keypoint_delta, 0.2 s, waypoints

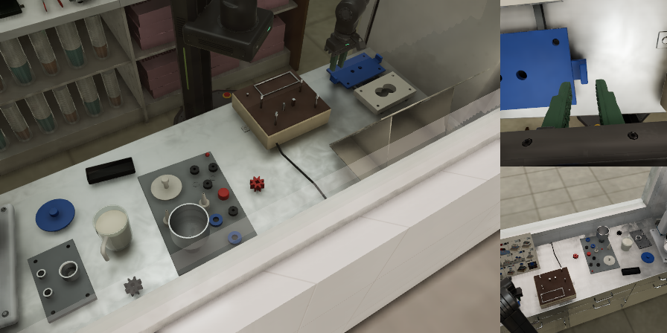R 339 1012 1224, 0 100 0, -83 0 -55, 26. Base. Camera 1099, 3 80 60, 100 -3 0

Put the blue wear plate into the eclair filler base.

R499546500501499500501499500
